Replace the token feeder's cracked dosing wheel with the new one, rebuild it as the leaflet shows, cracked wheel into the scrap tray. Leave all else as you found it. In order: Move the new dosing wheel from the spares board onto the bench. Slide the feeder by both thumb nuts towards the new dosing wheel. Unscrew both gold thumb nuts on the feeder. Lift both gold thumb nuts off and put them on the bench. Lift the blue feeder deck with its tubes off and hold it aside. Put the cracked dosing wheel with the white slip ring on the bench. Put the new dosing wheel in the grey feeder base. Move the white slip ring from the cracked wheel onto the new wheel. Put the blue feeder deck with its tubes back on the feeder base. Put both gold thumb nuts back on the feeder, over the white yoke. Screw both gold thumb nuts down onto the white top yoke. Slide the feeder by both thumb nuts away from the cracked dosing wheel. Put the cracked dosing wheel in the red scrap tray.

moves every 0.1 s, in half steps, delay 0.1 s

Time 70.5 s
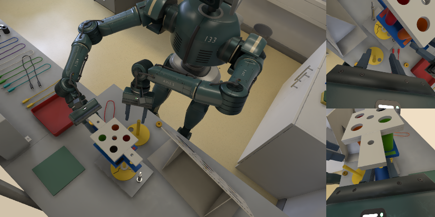C557 R467693342562551440431500428032e442661452 L500687353495591458401500513052e570623343

R438498558499514498500
R435498558499514498500
R435498558499516498500 L499500498
R435498558499516498500 L496504483
R438498558497514499500 L491508465
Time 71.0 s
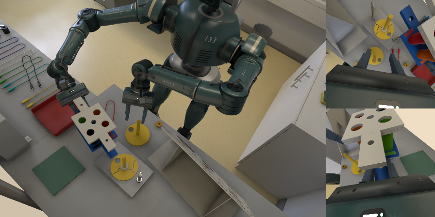C557 R451693357554550433422500438032e439660467 L500687352495591458401500513052e570623343

R438498558497514499500 L486512440
R440496554499514498500 L482516423
R452496544499512498500 L481518417
R466498532499508498500 L480518420
R482498517499504498500e500488514 L484514436
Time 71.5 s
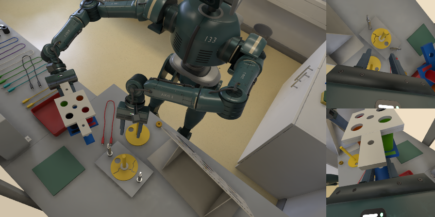C557 R434693372544550426414500449032e440657483 L495691334495591459401501513052e571629342

Re499488506 L490510456
L496504479
R500498500498500501500 L498500494
R500498500
hold
